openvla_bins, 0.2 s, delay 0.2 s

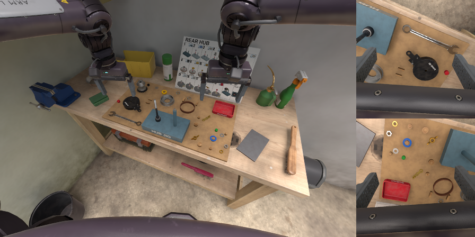R 141 -72 480, 0 63 78, -100 -6 5, 110. L -239 -105 573, 0 63 78, -100 -6 5, 110. Base. Camera 628, 0 -63 -78

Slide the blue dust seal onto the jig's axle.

129 129 127 128 128 128 255 129 129 127 128 128 128 255 134 131 125
